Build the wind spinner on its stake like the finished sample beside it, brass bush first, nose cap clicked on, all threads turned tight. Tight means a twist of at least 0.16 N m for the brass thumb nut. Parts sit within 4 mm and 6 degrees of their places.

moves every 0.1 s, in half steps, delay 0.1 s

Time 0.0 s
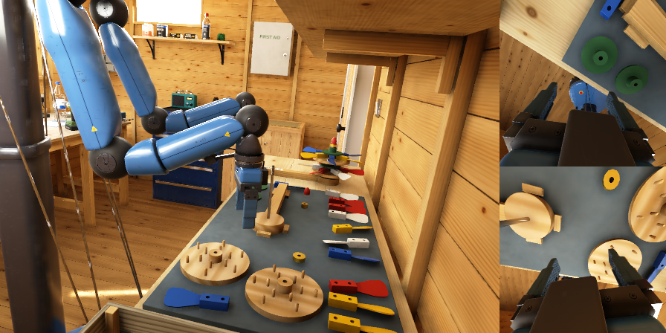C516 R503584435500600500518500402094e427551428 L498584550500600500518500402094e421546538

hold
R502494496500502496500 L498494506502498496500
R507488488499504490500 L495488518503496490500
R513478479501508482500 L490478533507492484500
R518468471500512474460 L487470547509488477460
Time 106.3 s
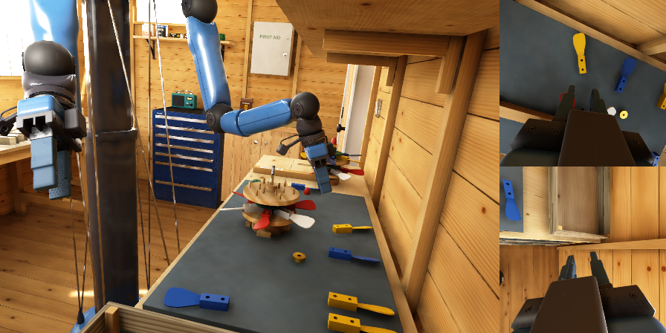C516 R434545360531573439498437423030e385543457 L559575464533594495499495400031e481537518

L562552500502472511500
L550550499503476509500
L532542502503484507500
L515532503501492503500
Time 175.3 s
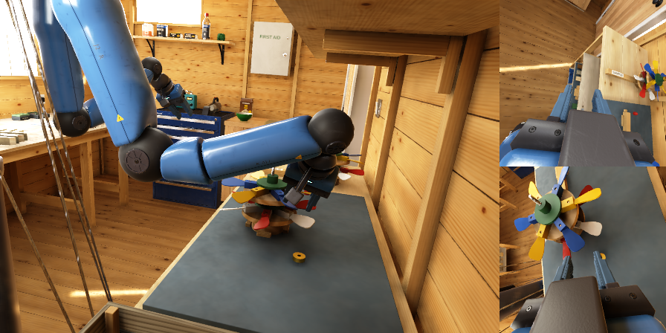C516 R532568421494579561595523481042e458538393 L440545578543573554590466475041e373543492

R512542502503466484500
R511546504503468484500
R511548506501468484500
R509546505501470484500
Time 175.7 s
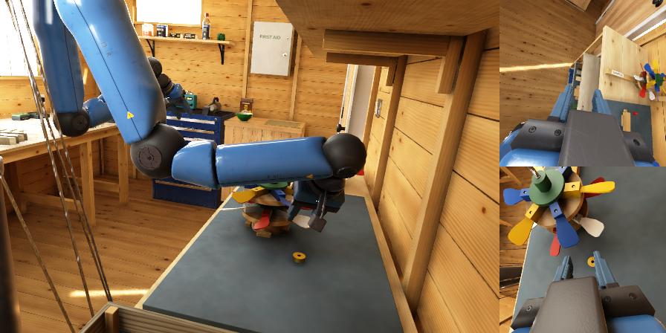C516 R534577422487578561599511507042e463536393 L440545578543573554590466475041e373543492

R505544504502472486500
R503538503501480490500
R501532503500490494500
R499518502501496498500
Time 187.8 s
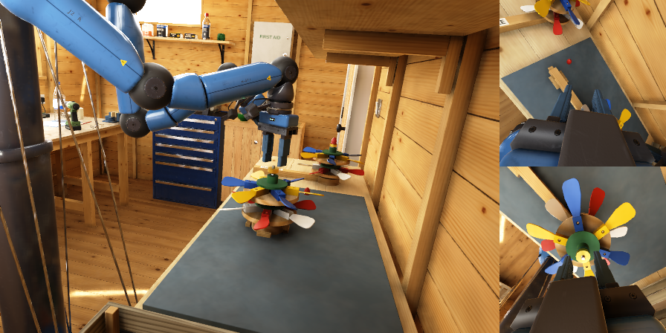C516 R520557462500600500573500431041e448510429 L524545519568573508546466418041e415543506

R500512500
R500524500
R499526498
R499520498
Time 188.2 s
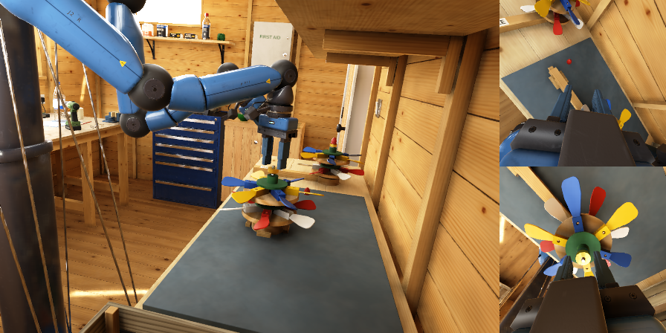C516 R520559462500600500573500431041e448511429 L524545519568573508546465418041e415543506

R499512498
hold
hold
R498498501500500500460
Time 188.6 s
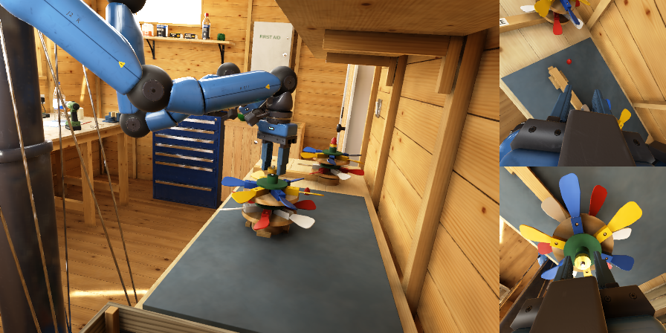C516 R520562462500600500573500431041e448511429 L524545519568573508546466418041e415543506

hold
hold
R500500500
hold
hold
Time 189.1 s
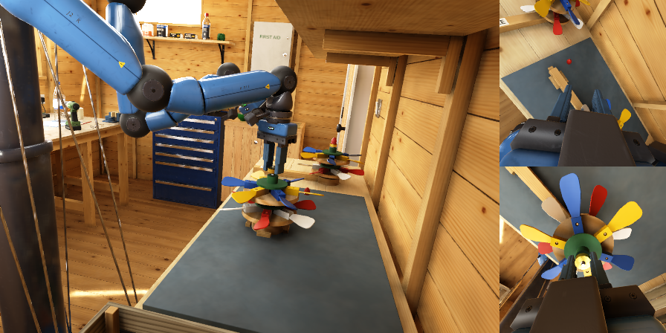C516 R520562462500600500573500431028e448511429 L524545519568573508546466418041e415543506

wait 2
R500500500500546500500
R500500500500592500500
R500500500500606500500
R500500500500606500500
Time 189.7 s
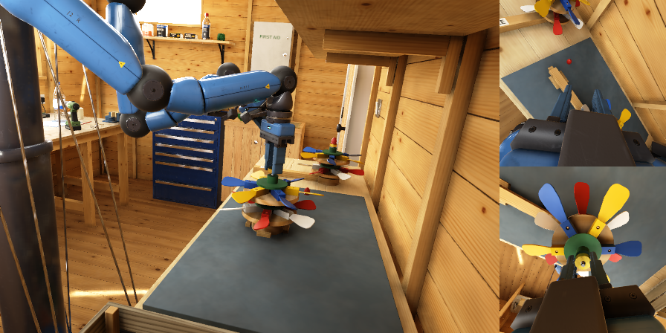C516 R520562462500600500536500407028e448511429 L524545519568573508546466418041e415543506

R500500500500608500500
R500500500500608500500
R501500502500608500500
R501500502502608499500
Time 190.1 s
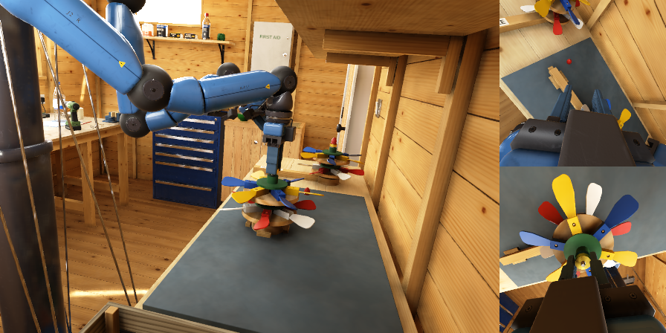C516 R520562462500600500457500410028e448511429 L524545519568573508546466418041e415543506

R501500502502608499500
R501500502500608500500
R501500502500608500500
R501500502502608499500
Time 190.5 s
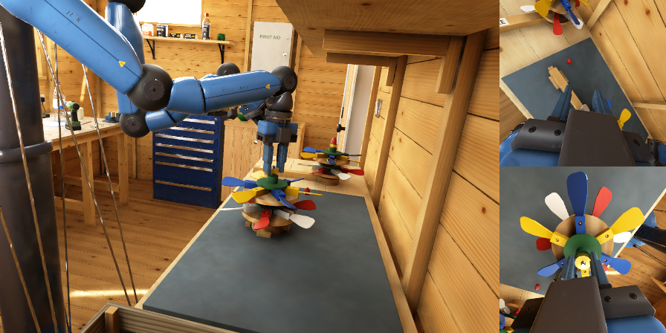C516 R520562462500600500404500471028e448511429 L524545519568573508546466418041e415543506

R501500502502608499500
R501500502500608500500
R501500502500608500500
R501502502500602500512
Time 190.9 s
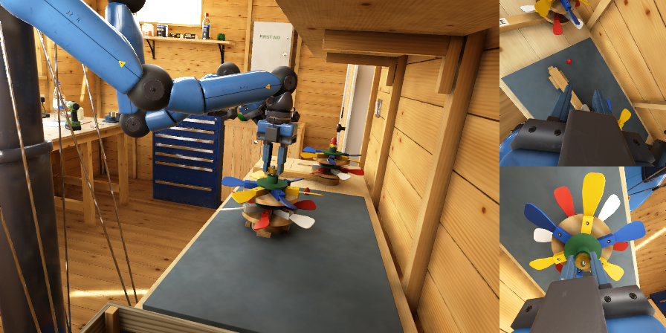C516 R520562462500600500414500550028e448511429 L524545519568573508546466418041e415543506

R501502502499564498500
hold
hold
R501500502500500500500
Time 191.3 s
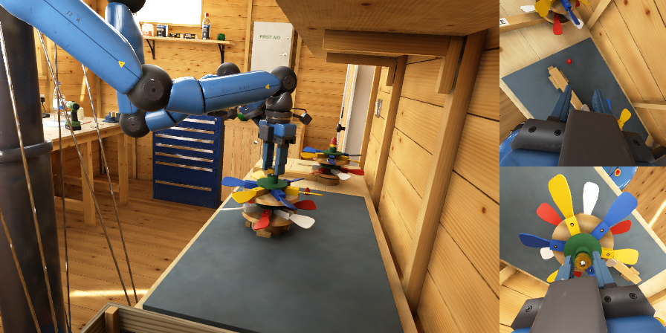C516 R520562462500600500439500579040e448511429 L524545519568573508546466418041e415543506

hold
R499498498500492500500
R499498498500454500500
R499500498500412500500
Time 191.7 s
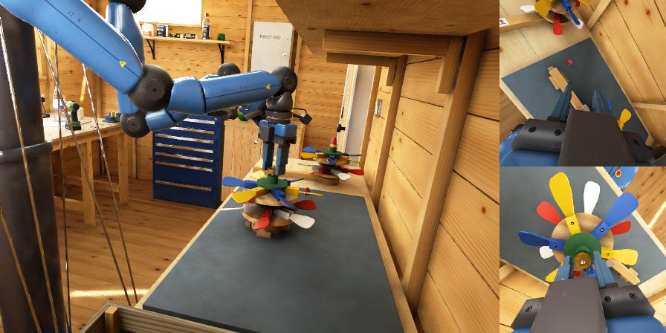C516 R520562462500600500433500575040e448511429 L524545519568573508546466418041e415543506

R500500500500394500500
R500500500500392500500
R500500500500390500500
R498500501500390500500
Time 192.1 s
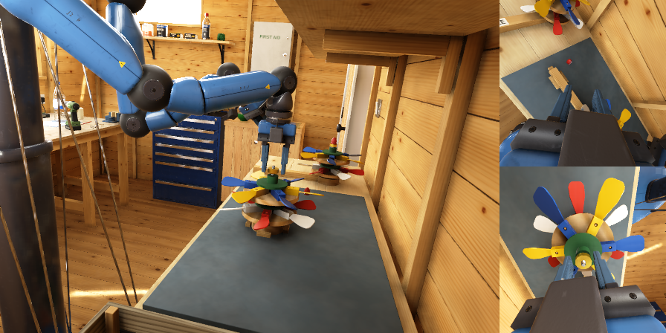C516 R520562462500600500400500505040e448511429 L524545519568573508546466418041e415543506

R498498501500392500500
R499498498500392500500
R499500498500390500500
R500500500500390500500
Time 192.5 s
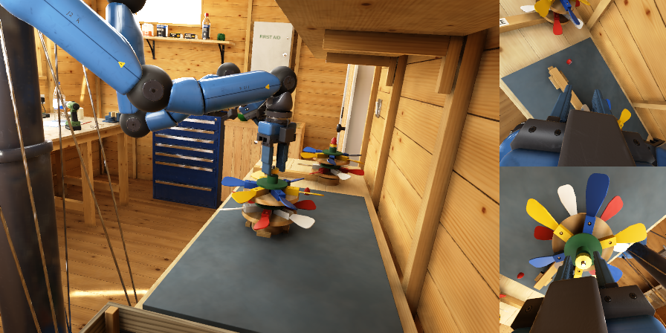C516 R520562462500600500429500430040e448512429 L524545519568573508546466418041e415543506

R500500500500390500500
R500498500500392500500
R498498501500392500500
R498500501500392500500
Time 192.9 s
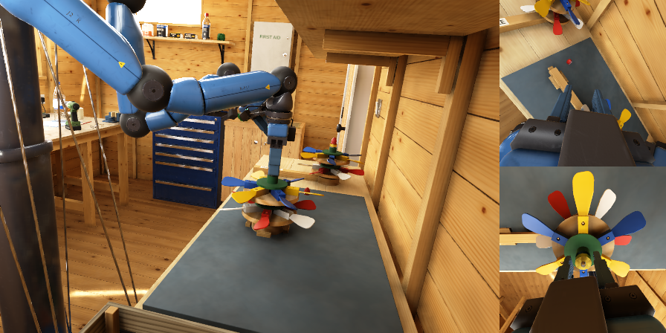C516 R520562462500600501504501400040e448512429 L524545519568573508546466418041e415543506

R500500500498390501500
R500500500499390498500
R500498500500392500500
R500500500500392500500
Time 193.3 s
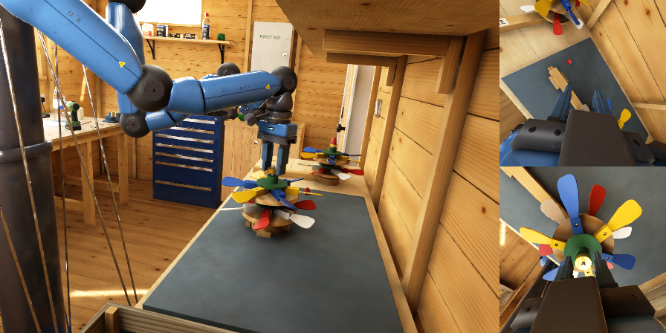C516 R520562462500600500577500436040e448511429 L524545519568573508546466418041e415543506

R500498500500390500500
R499500498500390500500
R500498500500392500500
R500500500500392500500
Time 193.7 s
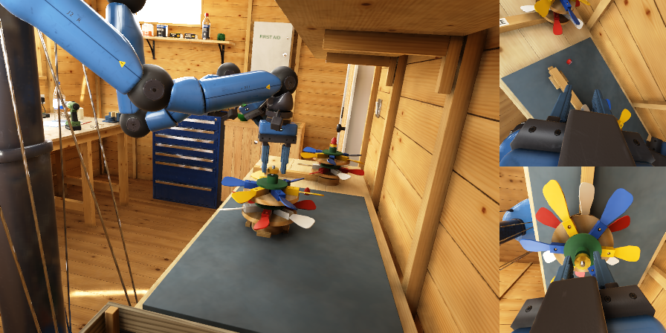C516 R520562462500600500599500514040e448511429 L524545519568573508546466418041e415543506

R498498501499390498500
R500498500499390498500
R500500500500392500500
R500500500500392500460
